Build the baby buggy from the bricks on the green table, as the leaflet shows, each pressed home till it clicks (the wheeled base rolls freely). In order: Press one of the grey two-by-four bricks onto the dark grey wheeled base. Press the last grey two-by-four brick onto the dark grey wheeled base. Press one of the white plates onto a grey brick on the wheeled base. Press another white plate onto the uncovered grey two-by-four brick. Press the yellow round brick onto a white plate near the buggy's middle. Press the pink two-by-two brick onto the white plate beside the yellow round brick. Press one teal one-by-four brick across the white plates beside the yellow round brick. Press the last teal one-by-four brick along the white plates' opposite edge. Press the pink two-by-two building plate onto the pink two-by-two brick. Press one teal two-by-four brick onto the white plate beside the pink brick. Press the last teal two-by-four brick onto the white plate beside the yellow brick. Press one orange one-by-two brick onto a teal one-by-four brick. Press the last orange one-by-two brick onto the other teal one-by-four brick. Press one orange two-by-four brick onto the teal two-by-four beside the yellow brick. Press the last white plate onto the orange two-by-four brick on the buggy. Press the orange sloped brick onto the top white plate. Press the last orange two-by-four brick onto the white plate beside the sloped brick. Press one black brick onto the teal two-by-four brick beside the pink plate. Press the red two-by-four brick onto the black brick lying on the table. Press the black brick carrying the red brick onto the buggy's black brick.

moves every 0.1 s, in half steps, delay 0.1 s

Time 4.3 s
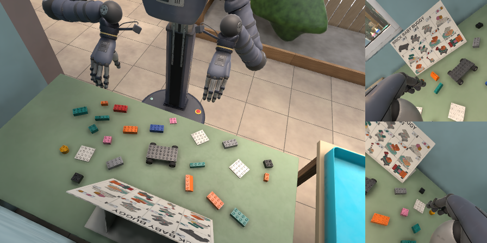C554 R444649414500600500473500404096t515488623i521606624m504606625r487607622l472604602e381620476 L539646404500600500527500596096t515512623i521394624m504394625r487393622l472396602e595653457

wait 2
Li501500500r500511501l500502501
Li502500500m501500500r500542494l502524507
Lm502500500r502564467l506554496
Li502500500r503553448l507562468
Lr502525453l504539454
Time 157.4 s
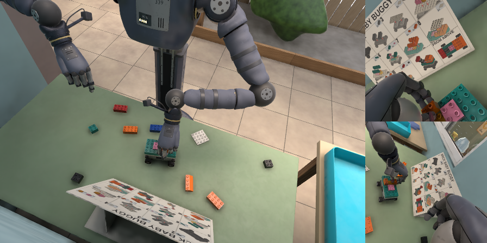C554 R432634386500600499563500422028t515517624i515576626m507544574r490540566l479539560e351585451 L499693358501600498518502598009t516466624i524441625m506443625r490457556l478458551e584638391

L502494500t500501500i500499500m500499500
L500492500t500502500i500498500m500498500
L500486500t500503499i500497499m500497499
L498480500t500504499i500496499m500495499
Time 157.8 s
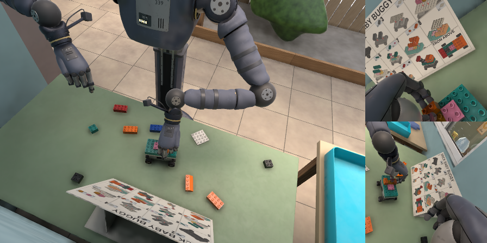C554 R432634385500600500563500422028t515517624i515576626m507544574r490540566l479539560e351585451 L499692358501600498518501598014t516469625i524439625m506441626r490457556l478458551e584638391

L500474500t500512500i500487500m500486499r500500503l500500503e500488488
L498470502500502498500t499518500i500479501m500479500r500501504l501502505
L493470507500510498500t499524501i500474501m500475501r500502507l501503506
L482474515500518500500t499526500i500473500m500474500l500501503
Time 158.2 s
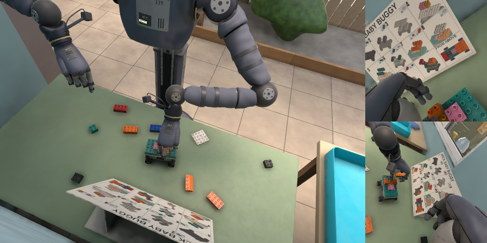C554 R432634386500600499563500422028t515517624i515576626m507544574r490540566l479539560e351585451 L499687358502600498518502598037t516479624i524427625m506428625r490457558l478458553e584636389

L470480527500528502500t500519500i500484500m500482500r500500503l500500502
L459486537502534502500r500500502l500500502
L454492542502536500500i500499500r500500502l501501503
L452496542500536500500
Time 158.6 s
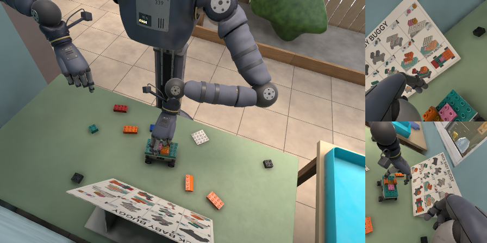C554 R432634386500600499563500422028t515517624i515576626m507544574r490540566l479539560e351585451 L493682363501600498536501593087t515504624i524402626m506402625r490459563l478460557e583635387

L452498542500536500500
L454498542500536500500r500501501e477500485
L454498542500536502500
L454500542502536502500
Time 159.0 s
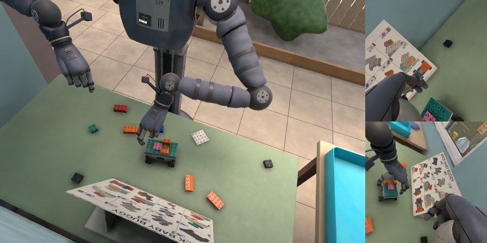C554 R432634386500600499563500422028t515517624i515576626m507544574r490540566l479539560e351585451 L484682371501600498557501582088t515505624i524402626m506402625r490459565l479461560e578636385

L452502542502536500500
L454502540500536500500
L454506542500536500500
L456510539502536500500
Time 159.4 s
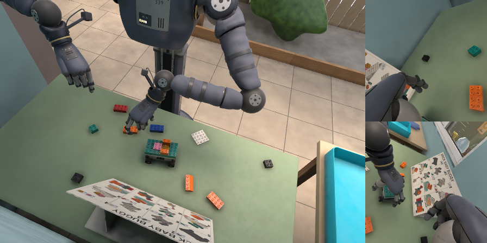C554 R432634386500600499563500422028t515517624i515576626m507544574r490540566l479539560e351585451 L474682380500600499577501564088t515505624i524402626m506402625r490460566l479461560e572637382

L458520539502536500500e467500483
L459528537502536502500
L465538532502536502500
L470546525500536500500
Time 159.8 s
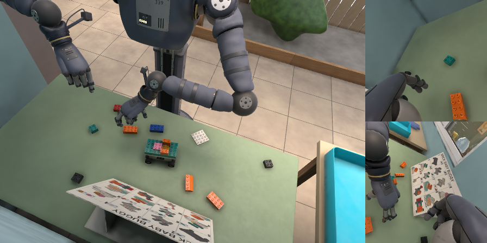C554 R432634386500600499563500422028t515517624i515576626m507544574r490540566l479539560e351585451 L463686390500600499593500538088t515505624i524402626m506402625r490460566l479461560e564638379

L479552520500536500500
L486554512500536500500
L493548505500530500500
L498538502502520502500
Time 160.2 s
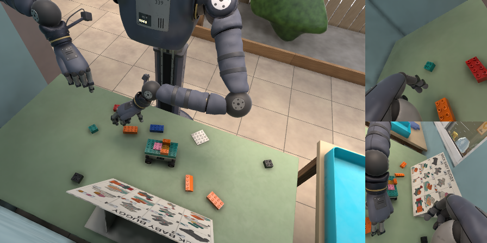C554 R432634386500600499563500422028t515517624i515576626m507544574r490540566l479539560e351585451 L458695394500600499599500515088t515505624i524402626m506402625r490460566l479461560e559638377

L500520502502510502500
L500506502500504500500
L500500500
hold
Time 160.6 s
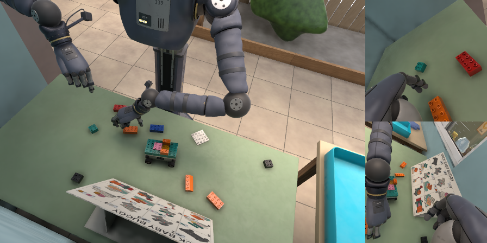C554 R432634385500600499563500422028t515517624i515576626m507544574r490540566l479539560e351585451 L458702395500600500600500501088t515505624i524402626m506402625r490460566l479461560e558637376

hold
hold
L500520500t500495500i500504500m500505500
L498540498
L498546498i500504500m500505500
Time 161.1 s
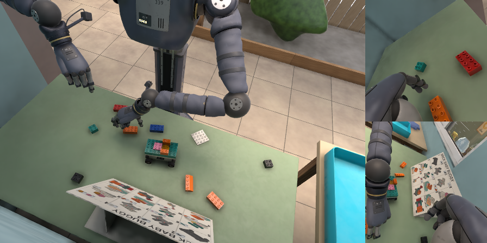C554 R432634386500600499563500422028t515517624i515576626m507544574r490540566l479539560e351585451 L458702394500600500600500501088t515505624i524402626m506402625r490460566l479461560e558638377

L500540498t500496500i500504500m500505500
L502526502t500495500i500504500m500505500
L500512502i500504500m500505500
L500504500t500496500i500504500m500505500
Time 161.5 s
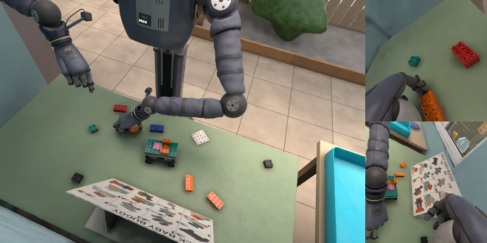C554 R432634386500600499563500422028t515517624i515576626m507544574r490540566l479539560e351585451 L458712394500600500600500501074t515498624i524409626m506409625r490460566l479461560e557641379

Lt500496500i500504500m500505500
Lt500496500i500504500m500505500
Lt500496500i500504500m500505500
Lt500496500i500504500m500505500
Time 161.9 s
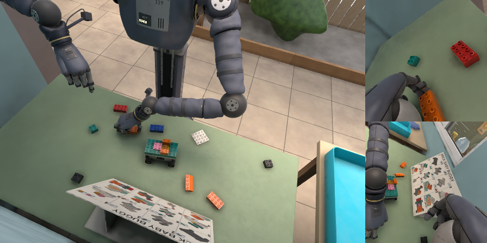C554 R432634386500600499563500422028t515517624i515576626m507544574r490540566l479539560e351585451 L457712394500600500600500501065t515494624i524413626m506415625r490460566l479461560e557641379

Lt500501500i500504500m501500500
Li500504500
Lt500499500i500499500m500501500
Lt500489500i500502500m500505500r500500499l500500499
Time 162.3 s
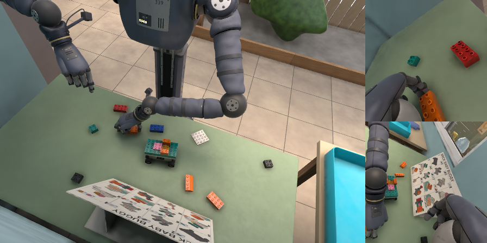C554 R432634386500600499563500422028t515517624i515576626m507544574r490540566l479539560e351585451 L458712394500600500600500501062t515494624i524417626m506417625r490460566l479461560e557641379

Lt501481499i499506500m499509499r500500497l500500497
L500496500t501478498i499510499m500510498l501500497
L500474500i499510499m500511498r500500497e502484488
L500448500502502500500t501479498i499512499m500512498r500500497l501499497
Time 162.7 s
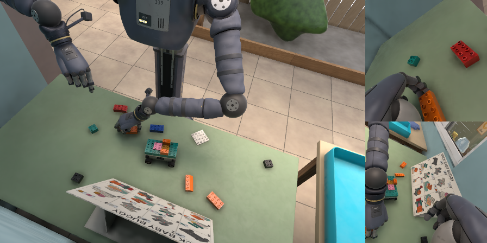C554 R432634386500600499563500422028t515517624i515576626m507544574r490540566l479539560e351585451 L458712394500600500600500501059t515491625i524417626m506417626r490460564l479461557e557641379

L502436500502514500500i499511499
L504438497500528500500r500500497
L507440495500536500500r500500497l500500498
L511442494500538500500
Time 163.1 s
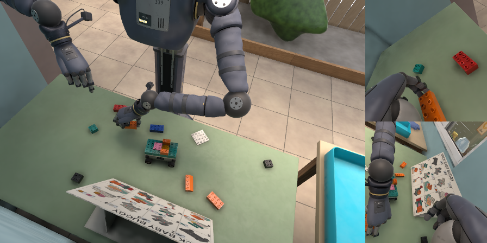C554 R432634386500600499563500422028t515517624i515576626m507544574r490540566l479539560e351585451 L458702394500600500600500494058t515491625i524418626m506418626r490460561l479460555e557632373

L517444489500538500500
L522448486502538500500r500499498l500499498
L531456481502536500500
L537462478502536500500
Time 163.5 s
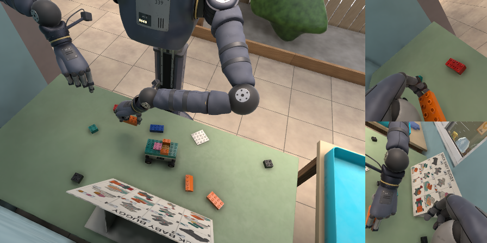C554 R432634386500600499563500422028t515517624i515576626m507544574r490540566l479539560e351585451 L461688392500600500593500464058t516491625i523418625m506418626r490460558l479460553e557617364

L543470475500538500500r499499499l500499499
L546478472500538500500
L548484470500538500500
L550490470502538500500t500479497r500498499
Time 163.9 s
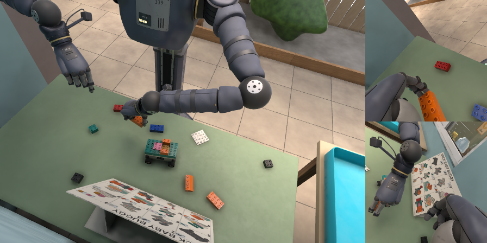C554 R432634386500600499563500422028t515517624i515576626m507544574r490540566l479539560e351585451 L469682387500600500582500443058t516491625i523418625m506418626r490459557l478459551e563608363

L550496470502538500500
L550500470500538500500
L550502470498538498500e510490500
L550502470500538498500e508486499
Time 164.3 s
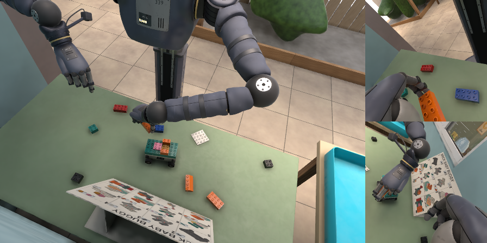C554 R432634386500600499563500422028t515517624i515576626m507544574r490540566l479539560e351585451 L481680380499600500560501420058t515491624i523418625m506418626r490457556l478458551e568608365

L552500470500536500500
L552500470500536500500
L552502470500538498500
L550502470500538498500
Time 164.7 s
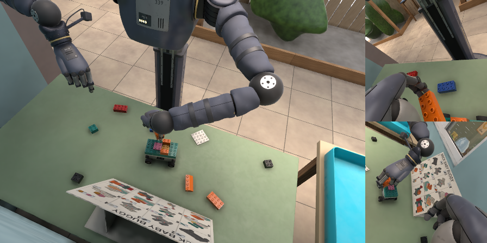C554 R432634386500600499563500422028t515517624i515576626m507544574r490540566l479539560e351585451 L492680373499600500536500407058t515491624i523418625m506418626r490457556l478458551e570606365

L548506470500538500500
L548510470500538500500
L548516470500536498500e495494497
L544522473500534498500
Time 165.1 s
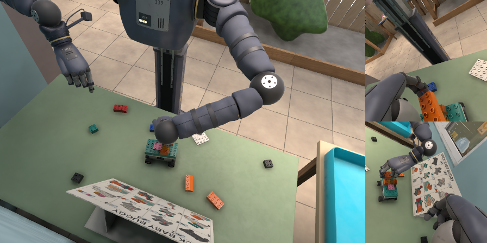C554 R432634386500600499563500422028t515517624i515576626m507544574r490540566l479539560e351585451 L501681368499600500512500401058t515491624i523418625m506418626r490457556l478458551e570606365

L528532483498526500500
L511538494500516500500
L502526498
hold
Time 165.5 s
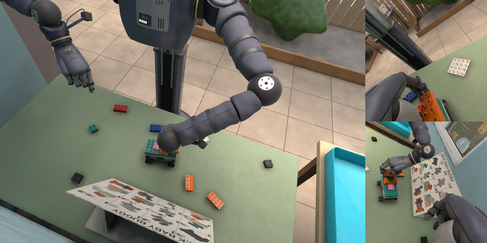C554 R432634386500600499563500422028t515517624i515576626m507544574r490540566l479539560e351585451 L509688363500600500489500401058t515491624i523418625m506418626r490457556l478458551e568607365

L500500502498500500500
hold
hold
L492508501502502500500
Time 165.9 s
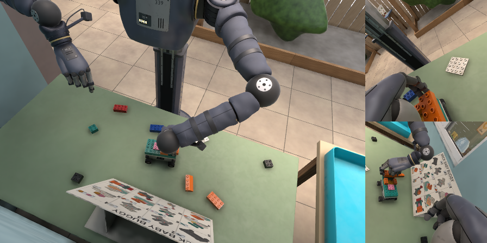C554 R432634386500600499563500422028t515517624i515576626m507544574r490540566l479539560e351585451 L509689363500600500489500401058t515491624i523418625m506418626r490457556l478458551e568608365

L484514502
L488512502502502500500
L496506501
L500508502
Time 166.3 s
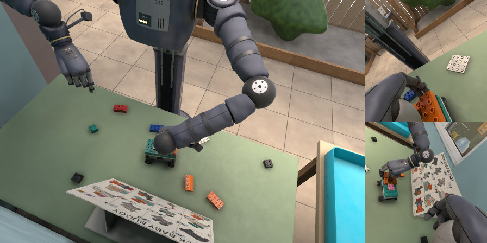C554 R432634385500600499563500422028t515517624i515576626m507544574r490540566l479539560e351585451 L507691363500600501487501401058t515491624i523418625m506418626r490457556l478458551e565610364

L500512502
hold
L500506500
Lt502478498i500510499m499511497
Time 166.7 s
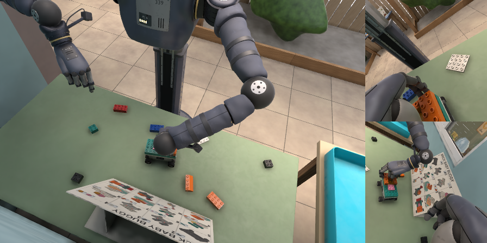C554 R432633386500600499563500422028t515517624i515576626m507544574r490540566l479539560e351585451 L507692364500600501487501401058t515491624i523418625m506418625r490457556l478458551e565610364

hold
hold
hold
hold
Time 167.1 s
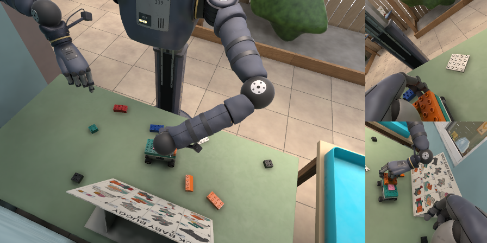C554 R432634386500600499563500422028t515517624i515576626m507544574r490540566l479539560e351585451 L507692364500600501487501401058t515491624i524418625m506418625r490457556l478458551e565610364

hold
L502506500t502474497i499512499m500513498
Lt503460491i498519497m500520495r500500501
L502508500t504456489i498521496m500521494
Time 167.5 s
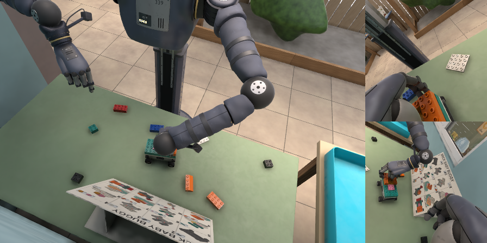C554 R432634386500600499563500422028t515517624i515576626m507544574r490540566l479539560e351585451 L507692364500600501487501401058t515491624i524418625m506418625r490457556l478458551e565610364

L500510500t504455488i498523496m499523494
L500512500r500500499
L502516500t504455488
L502518500
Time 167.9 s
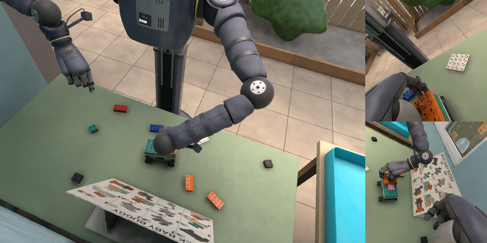C554 R432634386500600499563500422028t515517624i515576626m507544574r490540566l479539560e351585451 L507693364500600501487501401057t515491624i524419625m506419625r490457556l478458551e565611364

L502520500
L504524499
L504524499
L504522499
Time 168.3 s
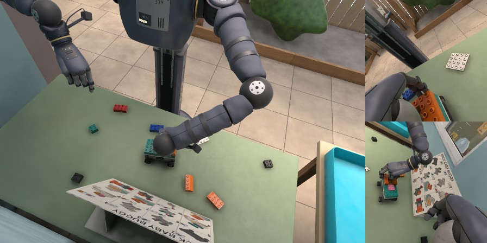C554 R432634386500600499563499422028t515517624i515576626m507544574r490540566l479539560e351585451 L507693364500600501487501401057t515491624i523419625m506419625r490457556l478458551e564611364

hold
hold
L506508499t503465493i499517498m500517496
L506496499t501488499i500506499m500506499e502490498
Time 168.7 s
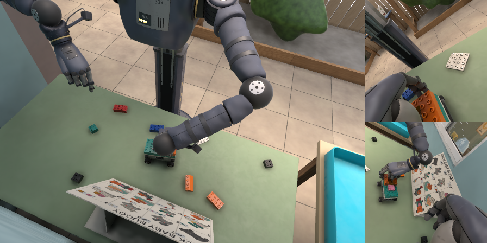C554 R432634386500600499563499422028t515517624i515576626m507544574r490540566l479539560e351585451 L507694364499600501487500401057t515491624i523419625m506419625r490457556l478458551e564611364

L502494500t500501500i500499500m500499500
L500494500t500502500i500498500m500498500
L500488502t500503500i500497500m500497500
L500480500t500503500i500496500m500496500
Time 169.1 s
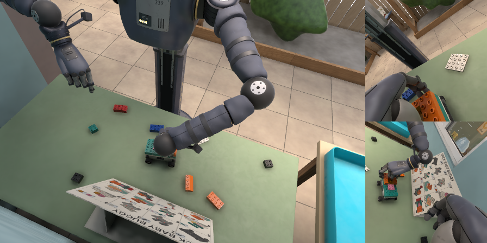C554 R432634385500600500563500422028t515517624i515576626m507544574r490540566l479539560e351585451 L507693363500600501487501401061t515493624i524417625m506417625r490457556l478458551e565610364

L500472500t500509499i500490500m500490500r500502504l500501504
L500470500t500506500i500493500m500493500r500501504l500501503
L500480500t500503500r500502507l501502506
Ll500500503
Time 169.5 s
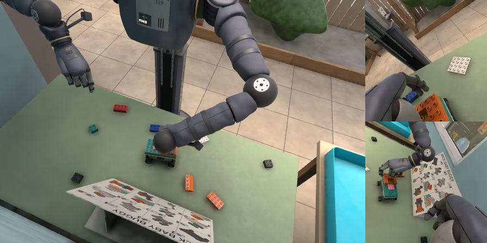C554 R432634386500600499563500422028t515517624i515576626m507544574r490540566l479539560e351585451 L507688363500600501487501401074t515499624i524410625m506410625r490458558l478459552e566607364

Lt500498500r500500504l500500503
Lr500500502l500500502
Lr500500502
hold
Lr500500502l500500501
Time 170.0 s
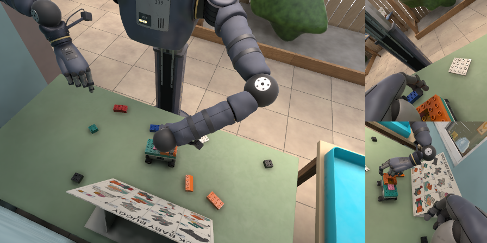C554 R432634386500600499563500422028t515517624i515576626m507544574r490540566l479539560e351585451 L507687364500600501487501401076t515499624i524408625m506408625r490459565l478460558e566607364

L502502500
hold
Ll501501501
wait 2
Li500499500m500501500
Lt501503501i498496501m499512499
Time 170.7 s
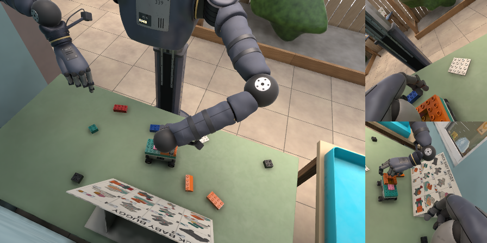C554 R432634386500600499563500422028t515517624i515576626m507544574r490540566l479539560e351585451 L507687363500600501487501401076t515499624i524408625m506408625r490459566l479461560e566607364

Lt501508500i495491500m499532484
Lt500511499i493489499m500545461
Lt500510498i493491498m501534454
Lm501516470
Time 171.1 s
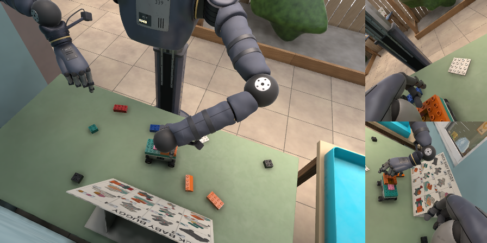C554 R432634386500600499563500422028t515517624i515576626m507544574r490540566l479539560e351585451 L507687363500600501487501401070t515508624i518397625m505448599r490459566l479461560e566607364

hold
Lt500501500m500501494
hold
hold
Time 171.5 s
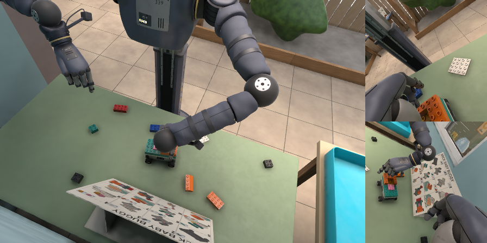C554 R432634386500600499563500422028t515517624i515576626m507544574r490540566l479539560e351585451 L507687363500600501487501401072t515512623i515395624m506456577r490459566l479461560e566607364

hold
hold
L517484516500490500500t500487501i500508501
L536472533500478500500t500484501i500512502
L561480551498470500500i500512501
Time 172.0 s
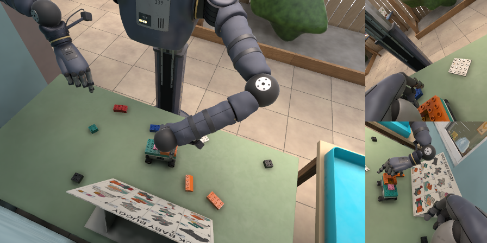C554 R432634386500600499563500422028t515517624i515576626m507544574r490540566l479539559e351585451 L508687364500600501488501401071t515512623i515395624m506456574r490459566l479461560e569607365

L579498564498464500500t500495500i500506499e606484556
L586516571500460500500t500499500i500502498e606488568
L580532570502460500500t500494500i500497500e594492572
L570556562502462500500t501484499i501509501m500500497r500500497l500499498e576502569
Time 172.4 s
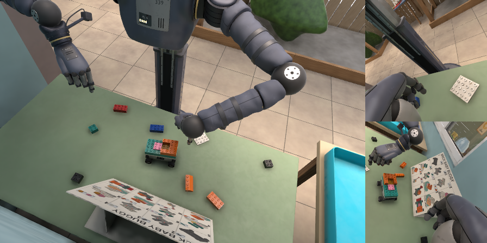C554 R432634386500600499563500422028t515517624i515576626m507544574r490540566l479539560e351585451 L524685377500600500516500401048t515497624i515410626m506456574r490459566l479461560e590603376

L559570551500462500500t500496500i500504500m501500500r500500499l500499500e554508558
L547570539500468500500t501491500i501514499m500500498r500500498l500500499
L533556527500476500500t501484499i501520497m500500497r500500497l500500498
L518532513500486500500t500508500i500494499m500500501r500500501l500501501
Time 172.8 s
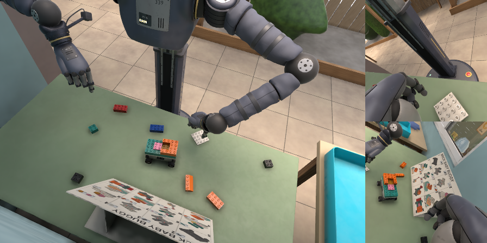C554 R432634386500600499563500422028t515517624i515576626m507544574r490540566l479539560e351585451 L537698389500600500542500409036t516488624i515416626m506456573r490459565l479460559e602604388

Li499487499
L498500500l500500502
hold
hold
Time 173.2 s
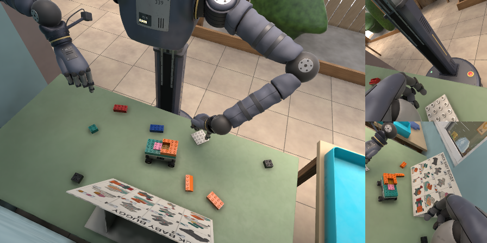C554 R432634386500600499563500422028t515517624i515576626m507544574r490540566l479539560e351585451 L539702390500600500547500412044t516494624i515412625m506457574r490460565l479461560e604605390

hold
L500516500
L498534500
L498542500
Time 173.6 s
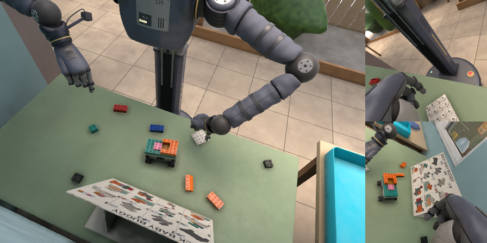C554 R432634386500600499563500422028t515517624i515576626m507544574r490540566l479539560e351585451 L539703390500600500547500412047t516496624i515410625m506457574r490459566l478461560e603606390

L498540498
L500532500
L500526500
L500518500
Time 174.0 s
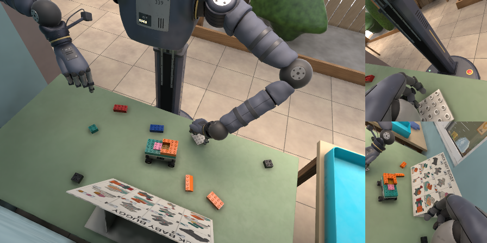C554 R432634385500600499563500422028t515517624i515576626m507544574r490540566l479539560e351585451 L538711390500600500547500412047t516496624i515410625m506457574r490459566l478461560e600610388

L500512500
L500508500t498500500
hold
hold
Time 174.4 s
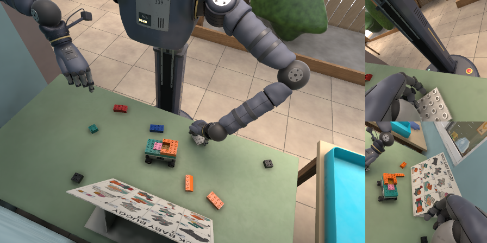C554 R432634386500600499563500422028t515517624i515576626m507544574r490540566l479539560e351585451 L538714390500600500547500412048t516497624i515411625m506457574r490459566l478461560e599612388

Lt499496496i500505493
L502510500t499495492i500505492
L500512500
L498510502t500495493i500503492
L500506502t500493491i500504492
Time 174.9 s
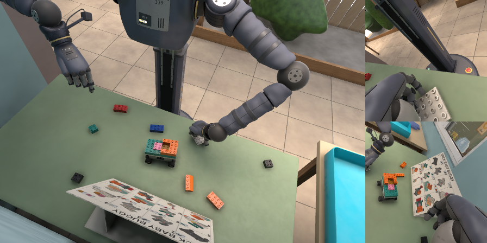C554 R432634386500600499563500422028t515517624i515576626m507544574r490540566l479539560e351585451 L539715390500600500547500412041t515493617i515416617m506457574r490459566l478461560e599612388

L500504502500500500500t500494494i500502498
L500502500t500494500i500504503m500500499l500500499
Li501504504m500500498r500500498l500500498
Lt500493499i501507499m500500497r500500497l501500497
